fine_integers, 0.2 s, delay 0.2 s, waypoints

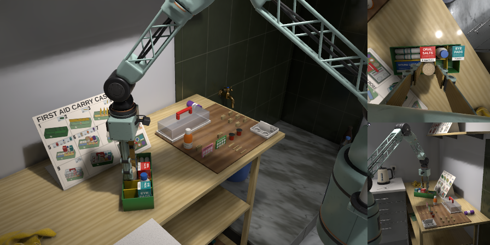R 667 549 100, 0 0 -100, -69 72 0, 50. Camera -123 1015 847, 62 -58 -52, -69 -73 0
66735,54936,10019,-11652,29141,16,5009

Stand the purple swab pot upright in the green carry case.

66741,54863,11299,-11650,29214,24,5254
